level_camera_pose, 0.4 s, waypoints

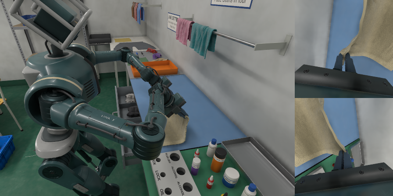R 184 505 669, 68 72 14, 70 -70 14, 4. L 145 506 859, 69 71 15, -69 71 -15, 9. Base. Camera 1472, 0 52 86, 100 0 0
R546626417568572514570430514004 L536627465569571515431571485009 B500500500

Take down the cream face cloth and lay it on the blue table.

R553633419568572514570430514005 L543633466569571515431571485007
